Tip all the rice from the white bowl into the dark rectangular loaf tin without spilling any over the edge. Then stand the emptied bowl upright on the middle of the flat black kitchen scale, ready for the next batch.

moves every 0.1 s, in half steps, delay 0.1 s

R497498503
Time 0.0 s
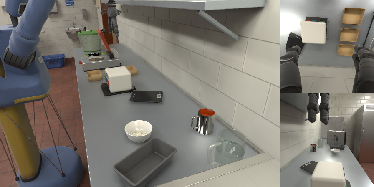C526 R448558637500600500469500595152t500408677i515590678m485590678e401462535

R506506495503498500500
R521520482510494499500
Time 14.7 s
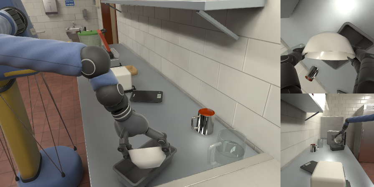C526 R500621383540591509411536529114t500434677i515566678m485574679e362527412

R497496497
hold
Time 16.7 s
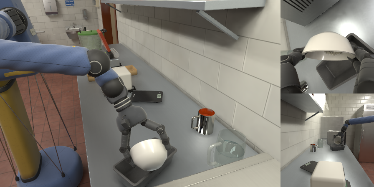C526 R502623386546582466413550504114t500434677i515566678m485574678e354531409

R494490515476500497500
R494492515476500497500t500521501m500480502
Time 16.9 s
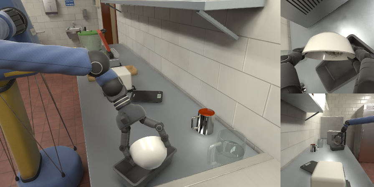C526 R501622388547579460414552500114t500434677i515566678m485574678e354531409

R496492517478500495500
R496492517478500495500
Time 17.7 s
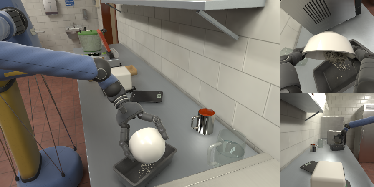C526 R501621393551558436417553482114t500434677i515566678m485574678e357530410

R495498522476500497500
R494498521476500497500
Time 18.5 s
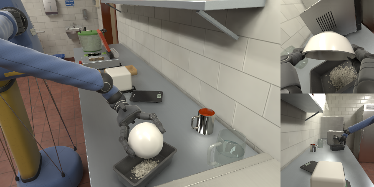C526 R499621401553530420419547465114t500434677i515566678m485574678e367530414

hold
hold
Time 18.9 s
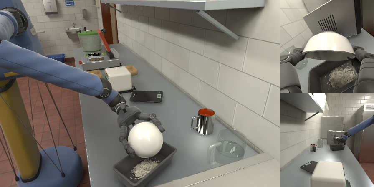C526 R499622403553522418420545461114t500434677i515566678m485574678e369530414

hold
R497496503
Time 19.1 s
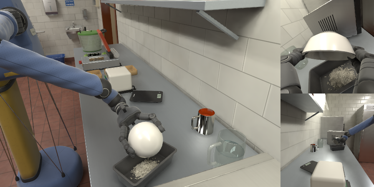C526 R499621403553522418420545461114t500434677i515566678m485574678e369530414

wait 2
R498492507504500499500
R497488513513500500500
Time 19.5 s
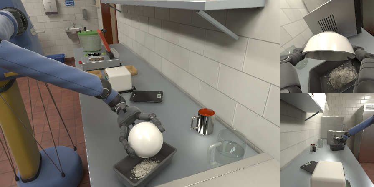C526 R499622403553522418420545461114t500434677i515566678m485574678e369530414

R497482518520500502500
R498478528527502504500
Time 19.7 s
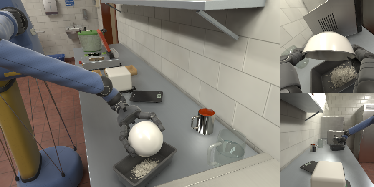C526 R499621404553524419420547462114t500434677i515566678m485574678e369530414

R497476539535502504500
R497478552538504505500
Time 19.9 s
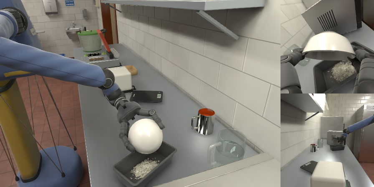C526 R499620407553533422420550467114t500434677i515567678m485574678e369529414

R496480561538504505500
R498480572536504506500
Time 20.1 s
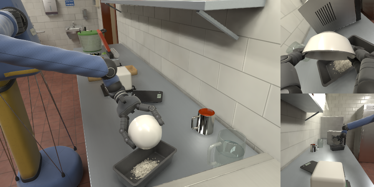C526 R499618412553545428419553474114t500434677i515567678m485574678e369529414

R497484578536502506500
R498486588537502503500
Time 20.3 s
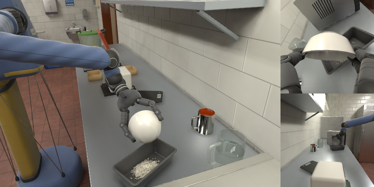C526 R499617420551555434418555482114t500434677i515567678m485574678e371528415

R498486593537502503500
R500488599536502506500
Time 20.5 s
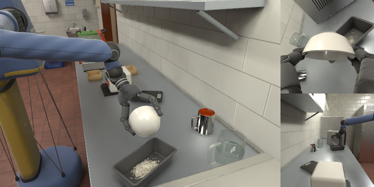C526 R499617426550562440418556488114t500434677i515567678m485574678e372527415

R499492605536502506500
R499494605535502504500
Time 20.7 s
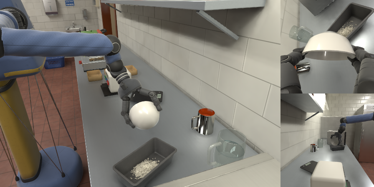C526 R499616439549572451417555498114t500434677i515567678m485574678e374527416

R498496606535500504500
R498496606534500503500
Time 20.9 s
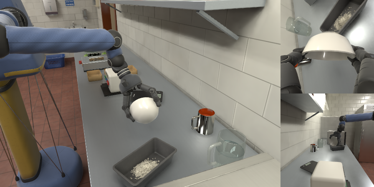C526 R499616451548578460416554506114t500434677i515567678m485574678e377526418

R497498605534500503500
R498500606534500503500
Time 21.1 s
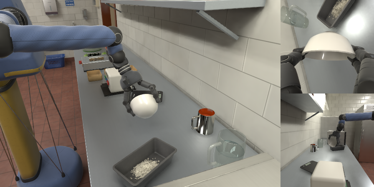C526 R499616462547583470416552513114t500434677i515567678m485574678e379526419

R498500606532500504500e520496512
R499500605532500504500e522494510
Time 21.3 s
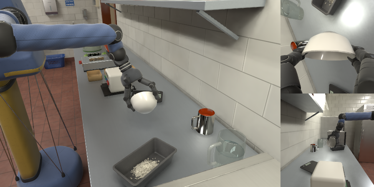C526 R499617473546587480415549520114t500434677i515567678m485574678e381526420

R499502605534500503500e515496508
R498504606533500501500
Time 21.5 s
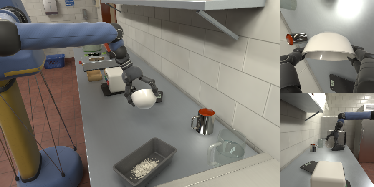C526 R500618485544589490415545526114t500434677i515567678m485574678e383525421

R497506605533500501500
R497508605534500503500
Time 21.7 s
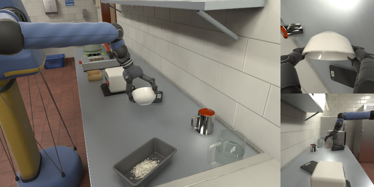C526 R500619496544590500415542531114t500434677i515567678m485574678e385525422

R497508605534500503500
R497510605535498502500
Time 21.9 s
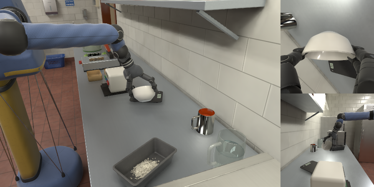C526 R500620507543590511414536537114t500434677i515567678m485574678e387526423

R498512603535498502500
R498514601535500502500e514508507
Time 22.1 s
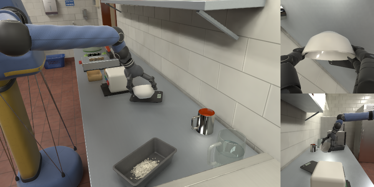C526 R500622519542588522414531541114t500434677i515567678m485574678e389527425

R497516602538500502500
R498516601538500502500
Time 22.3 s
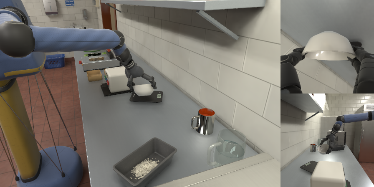C526 R500623527541586529414526544114t500434677i515567678m485574678e391528426

R498518593538500502500
R498520588540500501500
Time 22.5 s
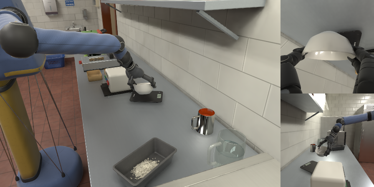C526 R500626541540581543414517548114t500434677i515567678m485574678e393529427

R497522581538500502500
R495522572533500501500
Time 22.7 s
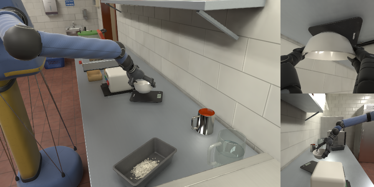C526 R500628551540574554414510550114t500434677i515566678m485574678e395532429

R496522564524500501500e519524516
R497520552514500498500e525514521
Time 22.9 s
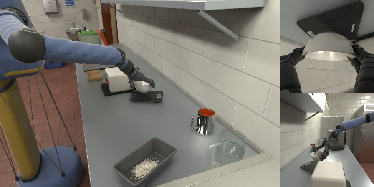C526 R500631557539569561414504551114t500434677i515566678m485574678e397535430

R497514539e524510519
R497506521e511512509
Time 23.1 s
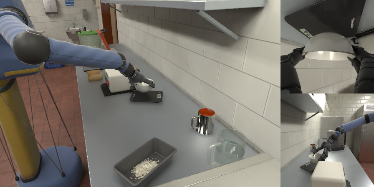C526 R500634565539565566414500551114t500434677i515566678m485574678e400536432

hold
hold
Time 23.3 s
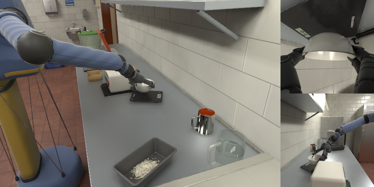C526 R500635567539564566414500551114t500434677i515566678m485574678e401538433

hold
R500510497
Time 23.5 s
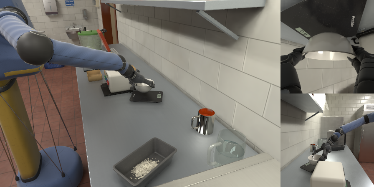C526 R500635567539564566414500551114t500434677i515566678m485574678e401538433

R503524495
R502530496
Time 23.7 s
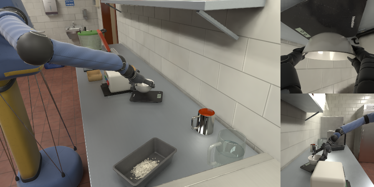C526 R500636567539564566414500551114t500434677i515566678m485574678e401538434

R500526497
R499520498
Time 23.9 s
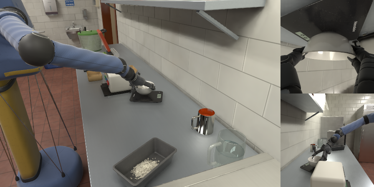C526 R501639566539564566414500551114t500434677i515566678m485574678e402539434

R497514500
hold
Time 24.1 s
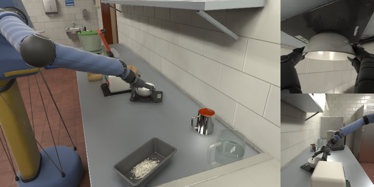C526 R501643566539564566414500551114t500434677i515566678m485574678e402540435

R496500501
hold
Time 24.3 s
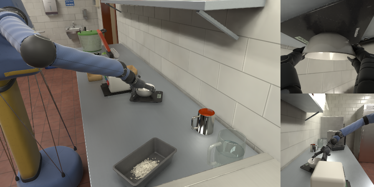C526 R501643566539564566414500551114t500434677i515566678m485574678e402541435

hold
Rt500510501i500489501m500490502
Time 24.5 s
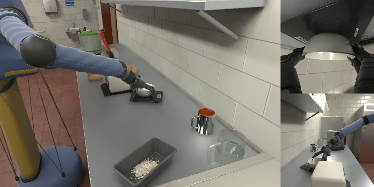C526 R501644566539564566414500551114t500434677i515566678m485574678e402541435

R496498501t500499500i500499500m500499500
R496496501t500498500i500501500m500501500
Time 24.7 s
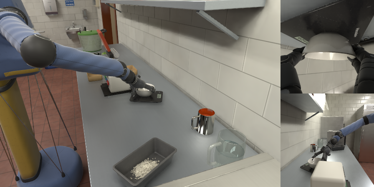C526 R501644566539564566414500551114t500434677i515567678m485574678e402541435

R496494501t500498500i500502500m500502500
Rt500498500i500503500m500504500
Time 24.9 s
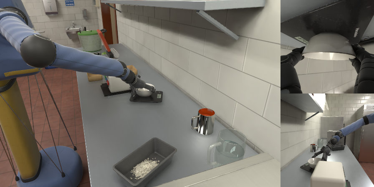C526 R501644566539564566414500551118t500431676i515568678m485575678e402541435

R496490498t500494501i500510500m500508500
R490482488t500479500i500519500m500509501
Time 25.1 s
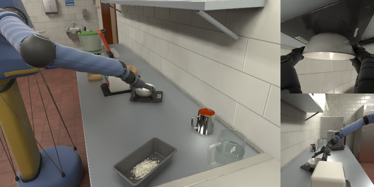C526 R501643566539564566414500551121t500430676i515570678m485578678e402541435

R481474474t500479500i500519500m500507501
R472460461t500486499i500511500m500506500
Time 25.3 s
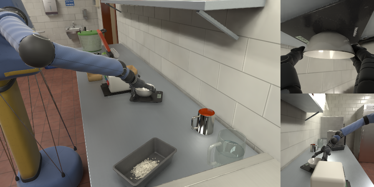C526 R500642565539564566414500551138t500422677i515580678m485584678e401540434

R470446452
R469432450
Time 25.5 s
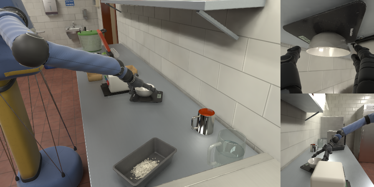C526 R498638560539564566414500551152t500409677i515591678m485588679e396538430

R468422449
R471416454
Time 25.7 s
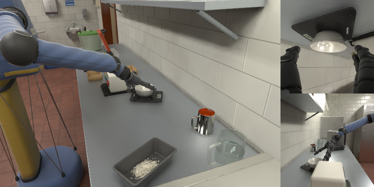C526 R495633556540564566414500552152t500408676i515591678m485590678e390535425

R475414461
R478430471
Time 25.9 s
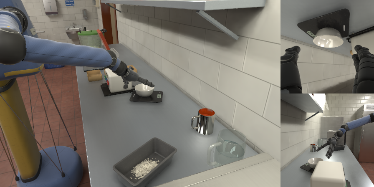C526 R491622549540564566414500552152t500408676i515591678m485590678e383532421

R486448480
R494472492
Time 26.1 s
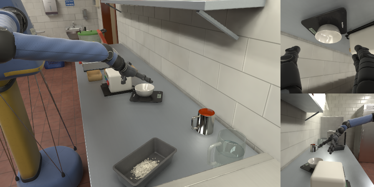C526 R489615546540564566414500552152t500408676i515591678m485590678e377530418

hold
hold
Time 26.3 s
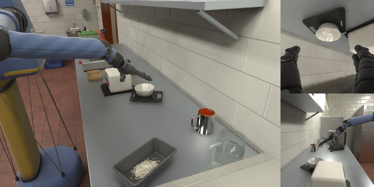C526 R488612544540564566414500551152t500408676i515591678m485590678e376529417

hold
R496496501
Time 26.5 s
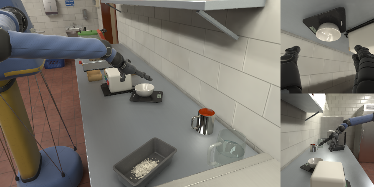C526 R488612544539564566414500551152t500408676i515591678m485590678e376529417

hold
hold
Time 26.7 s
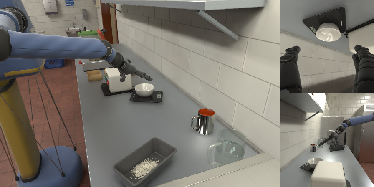C526 R488612544539564566414500551152t500408676i515591678m485590678e376529417

hold
hold
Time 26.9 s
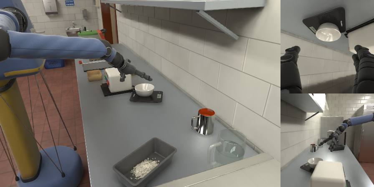C526 R488612544539564566414500551152t500408676i515591678m485590678e375529417

hold
hold
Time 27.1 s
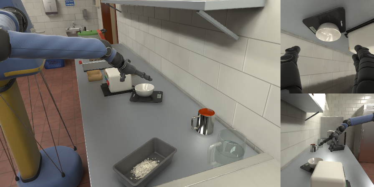C526 R488612544539564566414500551152t500408676i515591678m485590678e376529417

hold
hold
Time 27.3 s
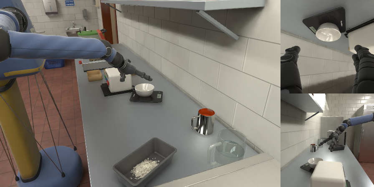C526 R488612544539564566414500551152t500408676i515591678m485590678e376529417

hold
hold
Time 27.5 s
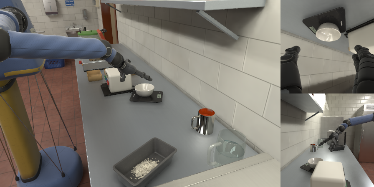C526 R488612544539564566414500551152t500408676i515591678m485590678e376529417

done
